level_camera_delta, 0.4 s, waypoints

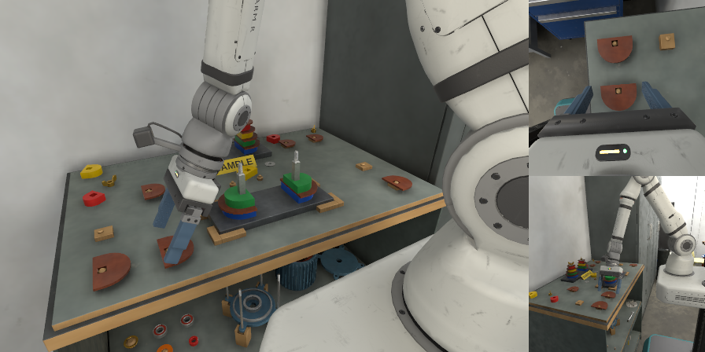R -161 318 406, -44 87 -23, -44 1 90, 90. Base. Camera 372, -1 46 89, 100 1 0

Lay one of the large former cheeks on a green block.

R498527501501500501500 B500500500
